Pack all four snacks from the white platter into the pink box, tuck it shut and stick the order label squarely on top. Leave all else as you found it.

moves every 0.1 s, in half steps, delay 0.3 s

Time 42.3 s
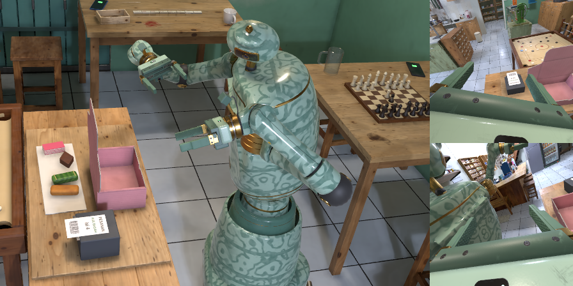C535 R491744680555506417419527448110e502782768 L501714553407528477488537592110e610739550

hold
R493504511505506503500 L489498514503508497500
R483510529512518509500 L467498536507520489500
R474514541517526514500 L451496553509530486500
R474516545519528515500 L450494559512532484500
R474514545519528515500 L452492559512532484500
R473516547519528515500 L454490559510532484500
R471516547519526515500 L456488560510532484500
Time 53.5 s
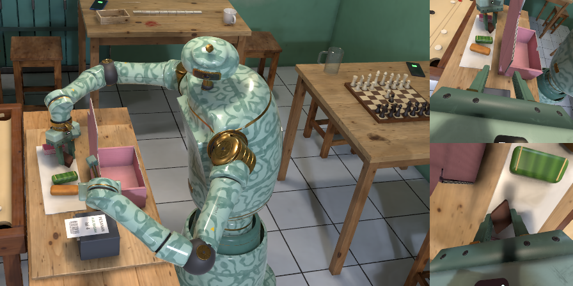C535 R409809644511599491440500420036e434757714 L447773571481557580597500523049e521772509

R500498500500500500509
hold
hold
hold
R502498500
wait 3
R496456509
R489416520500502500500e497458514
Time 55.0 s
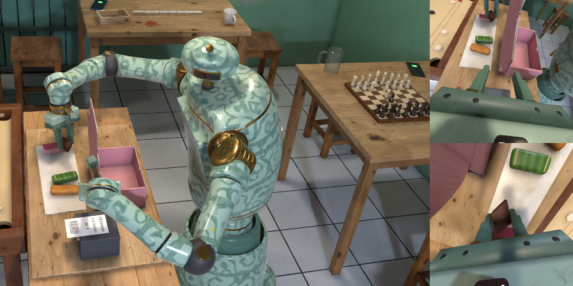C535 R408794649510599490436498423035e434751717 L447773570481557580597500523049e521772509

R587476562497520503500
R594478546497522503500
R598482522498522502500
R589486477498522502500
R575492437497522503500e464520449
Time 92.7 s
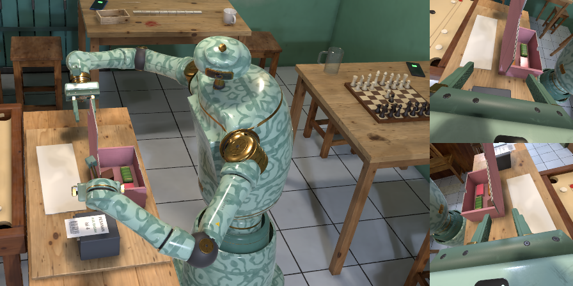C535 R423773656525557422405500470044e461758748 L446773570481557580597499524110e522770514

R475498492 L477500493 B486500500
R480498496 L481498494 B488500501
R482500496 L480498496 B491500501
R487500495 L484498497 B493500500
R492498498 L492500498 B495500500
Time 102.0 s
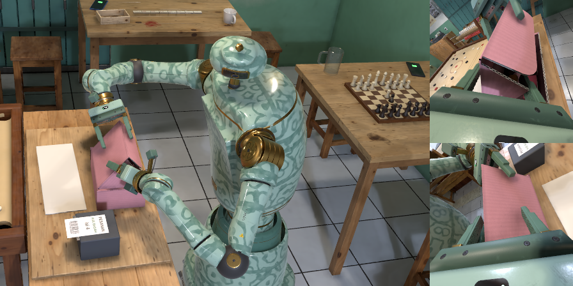C535 R454772625541560432409534475080e457760726 L460779601443533575573563528078e546791525

R509538506490500535500 L487476464512492466500
R509538506490500537500 L485476466512492466500
R511536507490500537500e519508535 L485476464512492466500
R511534507490500535500 L483478464510492465500
R513532507491500533500 L485476464510492465500
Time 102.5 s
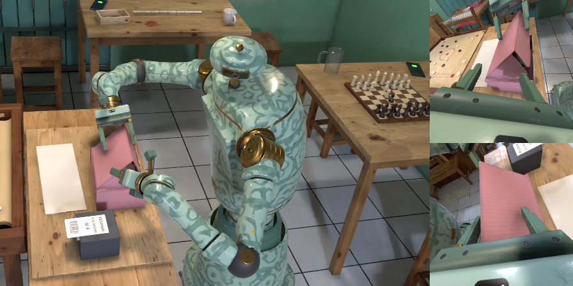C535 R456777626529564429405515474080e459762730 L464772587450541576584544532078e551780516

R519528508492500529500 L485476466510490465500
R526520510499498506500 L485476466509490467500
R530514511506498481500 L487478468509492469500
R527514508511500468500 L492486480506494481500
R519512506512500464500
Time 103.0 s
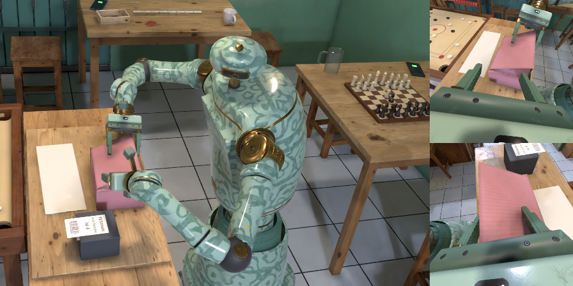C535 R459784627510563423404485475080e464765738 L460766578458548577590512541078e544773514

R513514505510498463500 L500498500500500498500
R509514504509498467500 L500498500
R505510503507500479500 L500500500500500500500
R501498504
R493470511500504500500
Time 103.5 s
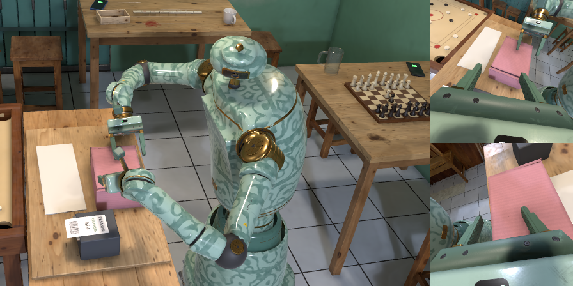C535 R464787628529563428404514474079e464766737 L458764575462550578590500544078e541770514

R481436522497506505500
R467426540495512513500
R453434555493518521500
R447440562491520523500
R448446560491518521500
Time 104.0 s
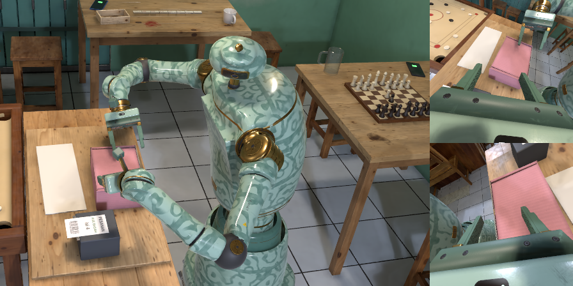C535 R462779631528563428404517477079e464764738 L458764574462550578590500544078e541770514

R467466538495512513500
R489486514
R500498500
hold
hold
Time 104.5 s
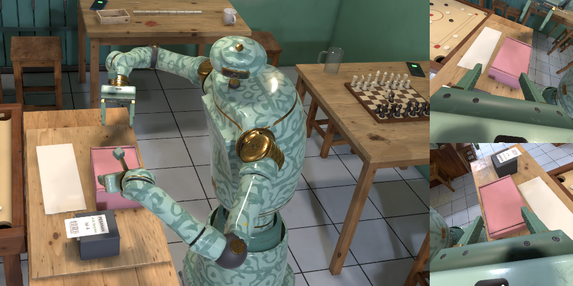C535 R451767644508562422400501491079e471756751 L458764575462550578590500544078e541770514

hold
B500502500
B502510499
B505521498
B508532497
B510542497
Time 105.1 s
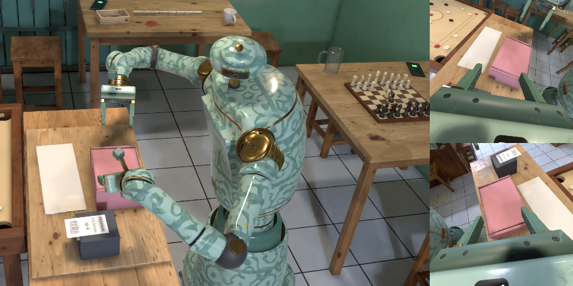C535 R451767644507561421400500491079e471756751 L459764574462550578590500544078e541770514

B513551496
B514558495
B515563495
B516566495
B517568494
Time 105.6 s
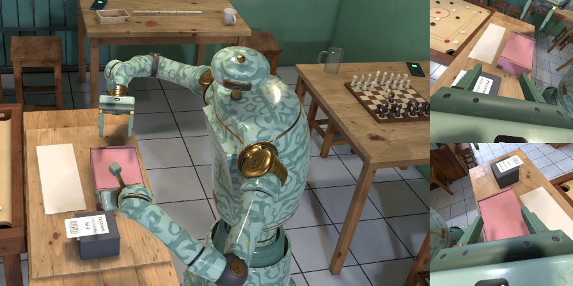C535 R452767624506561421400500492079e473756733 L459764554463550578590500543078e541770496

B516567494
B515563495
R502498502 B514558496
B512550496
B510541497
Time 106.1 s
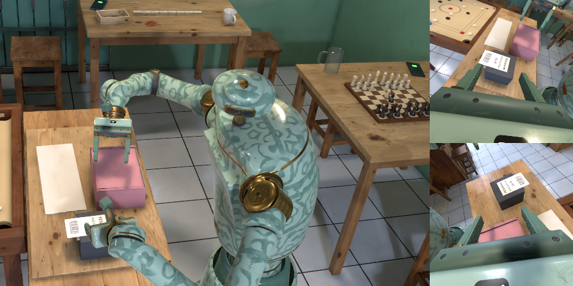C535 R453767591505562421400501494079e476756701 L458764521464550579591500541078e539770462

B508531498
B505521498
hold
hold
hold
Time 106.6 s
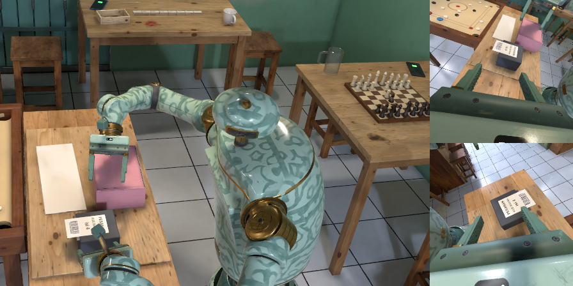C535 R453767570504562421400500495079e478756677 L458764500465550579592500540078e538770437

hold
hold
hold
hold
R499500541 L491510512505500487500
